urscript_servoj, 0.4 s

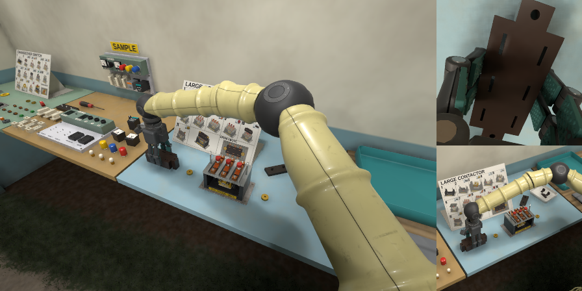R joints 108 -22 66 62 -60 -73 -7, 671 444 41, 1 -1 -100, 99 -14 1, 60. Torso joints 567. Base. Camera 134 26 580, 76 23 -60, 29 -96 0
servoj([1.8869, -0.3845, 1.1547, 1.0759, -1.0477, -1.2746, -0.1158])
rq_move(119)
set_torso([0.567])
set_base([0.000, 0.000, 0.0000])

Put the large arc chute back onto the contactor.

servoj([1.9470, -0.3410, 1.1754, 1.1356, -1.0182, -1.2879, -0.1101])
rq_move(137)
set_base([0.000, 0.000, 0.0004])
